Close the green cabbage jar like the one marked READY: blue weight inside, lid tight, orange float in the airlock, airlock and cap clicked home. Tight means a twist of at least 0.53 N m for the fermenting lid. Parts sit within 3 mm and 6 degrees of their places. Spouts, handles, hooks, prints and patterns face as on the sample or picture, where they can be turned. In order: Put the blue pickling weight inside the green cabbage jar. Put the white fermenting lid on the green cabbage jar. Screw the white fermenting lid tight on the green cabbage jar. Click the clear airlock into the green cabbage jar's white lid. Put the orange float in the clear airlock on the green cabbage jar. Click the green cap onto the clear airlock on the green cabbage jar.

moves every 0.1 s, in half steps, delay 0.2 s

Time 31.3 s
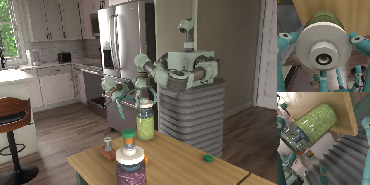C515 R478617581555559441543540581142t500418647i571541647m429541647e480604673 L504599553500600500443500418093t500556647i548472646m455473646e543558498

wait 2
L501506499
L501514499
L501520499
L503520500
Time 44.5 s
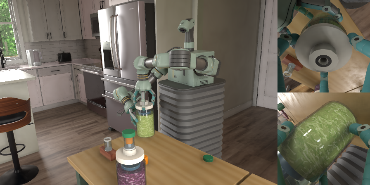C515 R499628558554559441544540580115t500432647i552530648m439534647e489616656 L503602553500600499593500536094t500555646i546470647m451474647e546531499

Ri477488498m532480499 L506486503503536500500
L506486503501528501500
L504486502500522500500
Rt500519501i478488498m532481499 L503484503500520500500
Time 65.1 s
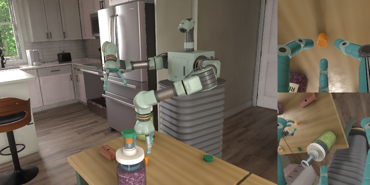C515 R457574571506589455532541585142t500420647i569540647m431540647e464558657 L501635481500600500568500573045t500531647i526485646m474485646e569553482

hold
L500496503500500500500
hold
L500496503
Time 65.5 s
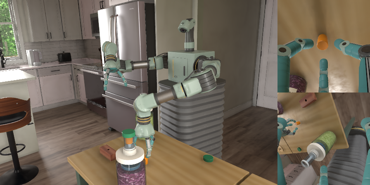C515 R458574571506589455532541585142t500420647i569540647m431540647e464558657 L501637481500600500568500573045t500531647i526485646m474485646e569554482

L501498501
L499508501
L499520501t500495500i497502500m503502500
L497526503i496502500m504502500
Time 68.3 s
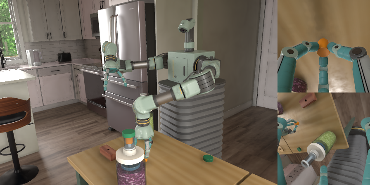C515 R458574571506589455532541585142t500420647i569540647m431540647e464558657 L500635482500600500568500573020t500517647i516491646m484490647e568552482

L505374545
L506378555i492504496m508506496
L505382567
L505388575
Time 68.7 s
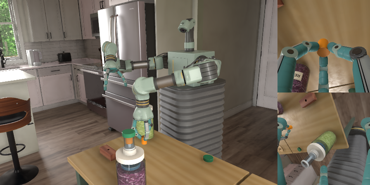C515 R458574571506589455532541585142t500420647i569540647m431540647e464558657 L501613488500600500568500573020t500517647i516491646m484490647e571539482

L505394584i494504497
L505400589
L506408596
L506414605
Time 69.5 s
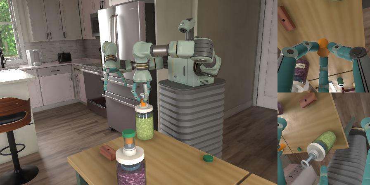C515 R458574571506589455532541585142t500420647i569540647m431540647e464558657 L502578520500600500568500573020t500517647i516491646m484490647e565519491

L504472623
L503486616
L502498589
L501506559
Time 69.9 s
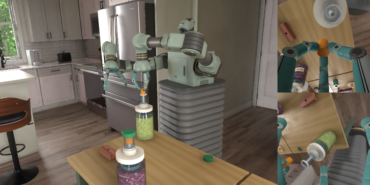C515 R458574571506589455532541585142t500420647i569540647m431540647e464558657 L503571542500600500568500573020t500517647i516491646m484490647e556514499

L502506528
hold
hold
hold
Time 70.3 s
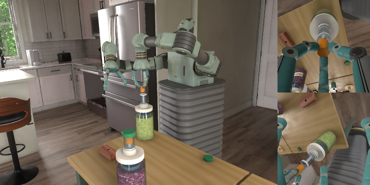C515 R457574571506589455532541585142t500420647i569540647m431540647e464558657 L502572553500600500568500573020t500517647i516491646m484490647e552514502

hold
hold
hold
L503498500
hold
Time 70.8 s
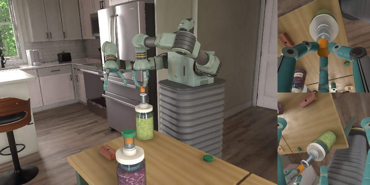C515 R457574571506589455532541585142t500420647i569540647m431540647e464558657 L502572553500600500568500573020t500517647i516491646m484490647e552514502

L504498499
hold
L503498500
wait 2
L504510502499500499500t500495498i495503498m507505497
L504524502t500496498i496502498m506504497
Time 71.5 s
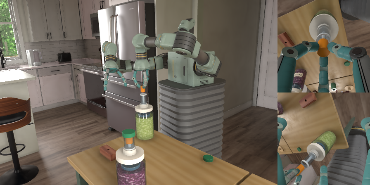C515 R457574571506589455532541585142t500420647i569540647m431540647e464558657 L503572552500600500568500573020t500517647i516491646m484490647e552514502

L504534502499500496500i497502499m505503498
L503536500t500497499i498502499
L503530500500500500500
L503524500
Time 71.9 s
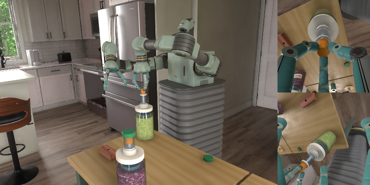C515 R458574571506589455532541585142t500420647i569540647m431540647e464558657 L503577552502600500568499573020t500517647i516491647m484490647e551516502

L504512502
hold
hold
hold
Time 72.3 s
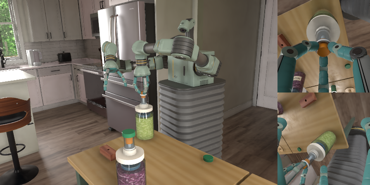C515 R458574571506589455532541585142t500420647i569540647m431540647e464558657 L503581552501600500568499573021t500517647i517491647m484490647e550519501

Lt500497499i498501499m503503498
Lt500499500i499500500m501501500
Lt500501500i501500500m499500500
Lt500502500i502499500m498499500
Lt500503500i503498500m497498500
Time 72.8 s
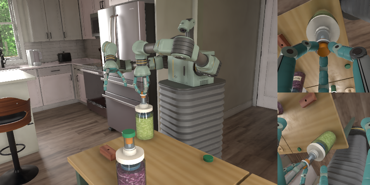C515 R457574571506589455532541585142t500420647i569540647m431540647e464558657 L503581552501600500568499573022t500518647i517491647m483490647e550519501

Lt500504500i504498500m497498500
L501498501i504498500
L501498501i501499500
L501496501t500501499
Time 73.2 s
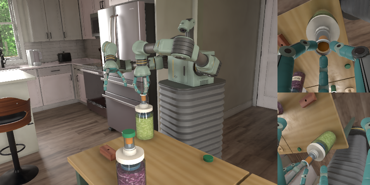C515 R457574571506589455532541585142t500420647i569540647m431540647e464558657 L503581552501600500568499573030t500522647i520489646m480488647e550519501

L503486500
L506474497
L519466488m500501500
L533470474499500501500
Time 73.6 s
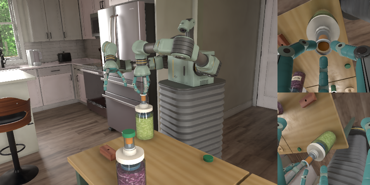C515 R457574571506589455532541585142t500420647i569540647m431540647e464558657 L503579552501600500568499573031t500523647i520488646m480488647e550518501

L558488450498500504500
L578508431496500507500
L591526419496500510500
L594538416496500510500t500504500i504498500m496497500
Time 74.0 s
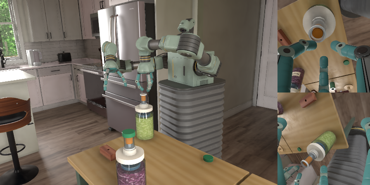C515 R457574571506589455532541585142t500420647i569540647m431540647e464558657 L511577545499600499568502573031t500523646i520488646m480489647e561517494

L591546419496500510500t500513500i511494500m489493500
L590550420494500508500t500517500i514492500m485491500
L588554424496500507500
L585558424497500506500t500506500
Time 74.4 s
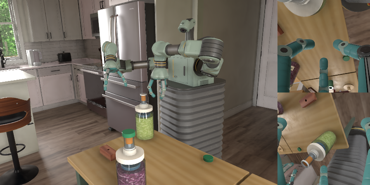C515 R458574571506589455532541585142t500420647i569540647m431540647e464558657 L528585529493600496568508573052t500535647i529483647m471483647e582524482

L584562426i503498500
L584564426499500501500
L582566427
L581568428
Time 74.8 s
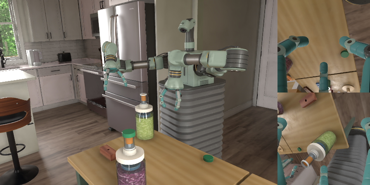C515 R458574571506589455532541585142t500420647i569540647m431540647e464559657 L543596515490599495568511573066t500541647i535480646m464479647e606536476

L578572428502500496500
L577574430503500494500
L572578431503500492500
L569580434503500492500
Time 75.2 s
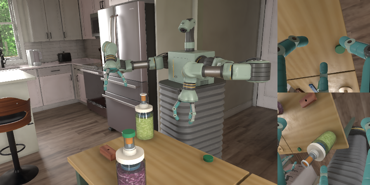C515 R458574571506589455532541585142t500420647i569540647m431540647e464559657 L557610501491600496568509573066t500541647i535480646m464479647e628548478

L567586437502500490500
L565590441503500492500
L556592449503500492500
L546588459502500493500
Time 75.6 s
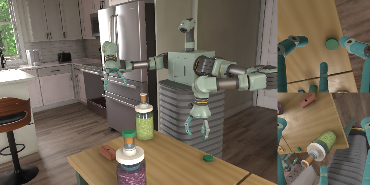C515 R458574571506589455532541585142t500420647i569540647m431540647e464559657 L570626489497600499568503573066t500541647i535480646m464479647e641555482

L530572474502500496500
L516550488
L506524497
hold
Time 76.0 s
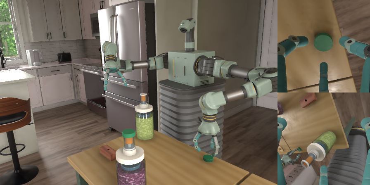C515 R458574571506589455532541585142t500420647i569540647m431540647e464559657 L577641483500600501568500573066t500541647i535480646m464479647e643557483

hold
hold
hold
hold
L498496504
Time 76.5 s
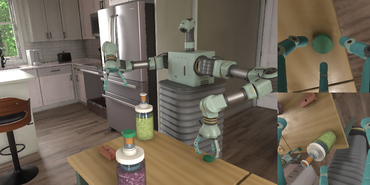C515 R458574571506589455532541585142t500420647i569540647m431540647e464559657 L577642483500600500568500573066t500541647i535480646m464479647e643557483

hold
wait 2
L500510500
L500522500t500496500i496502500m504502500
L500530500t500495500m505503500
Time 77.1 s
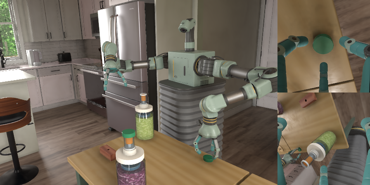C515 R458574571506589455532541585142t500420647i569540647m431540647e464559657 L576642483500600500568500573066t500541647i535480646m464479647e642557483

L500526503t500495500i496502500
L500516503t500495500i496502500m505503500
L500506503t500495500i496503500m505503500
Lt500495500i496503500m505503500
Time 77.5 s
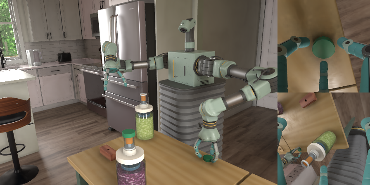C515 R458574571506589455532541585142t500420647i569540647m431540647e464559657 L576647483500600500568500573056t500536647i532482647m469482647e640557482

Lt500495500i496502500m505503500
Lt500495500i496502500m505503500
Lt500495500i496502500m505503500
Lt500501500i499501500m501501500
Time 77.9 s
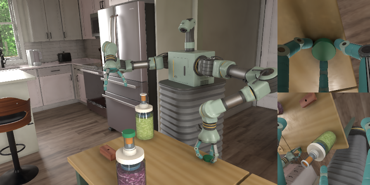C515 R458574571506589455532541585142t500420647i569540647m431540647e464559657 L576648483500600500568500573044t500530647i527485646m474485647e640557482

Lt500488495i485509494m516510493
Lt500475488i471517483m531518481
Lt500467482i462522473m539523471
Li463521474m538522472
L501494501
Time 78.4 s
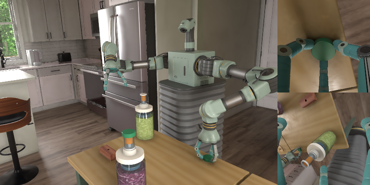C515 R458574571506589455532541585142t500420647i569540647m431540647e464559657 L576648483500600500568500573039t500527646i524486646m477486646e639557482

L500482503
L498466504
L488438514
L475414523
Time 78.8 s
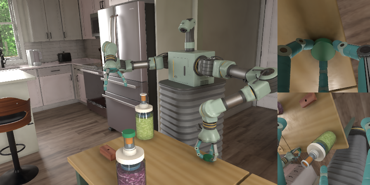C515 R458574571506589455532541585142t500420647i569540647m431540647e464559657 L576646483500600500568500573038t500526645i524486646m477486646e640557482

L459398539499500499500
L448396550
L438398557
L433402561
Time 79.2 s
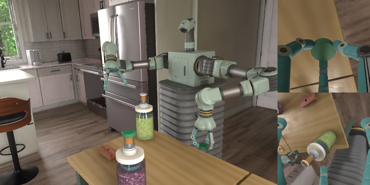C515 R458574571506589455532541585142t500420647i569540647m431540647e464559657 L570629488500600500568500573038t500526645i524486646m477486646e638555481

L431406563
L429412568
L429414570
L428418572
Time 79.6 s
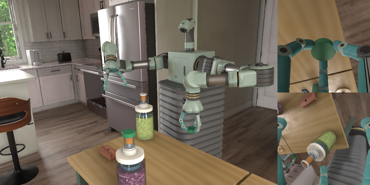C515 R458574571506589455532541585142t500420647i569540647m431540647e464558657 L557612499500600500568500573038t500526645i524486646m477486646e623549477

L426420573
L422422574
L420426576e382442513
L422428577t500470484i462521474m537524473
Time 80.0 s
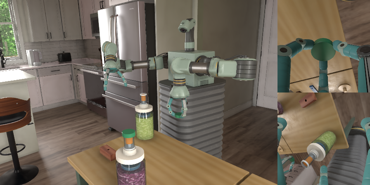C515 R458574571506589455532541585142t500420647i569540647m431540647e464558657 L543598512500600500568500573038t500526645i524486646m477486646e603540476

L422432580
L422434583
L420438584
L417442584
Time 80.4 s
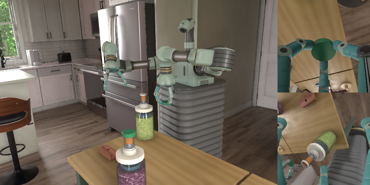C515 R458574571506589455532541585142t500420647i569540647m431540647e464558657 L528586526501600500568500573038t500526645i524486646m476487646e582529481

L416450586
L416458589
L423476584
L435492573
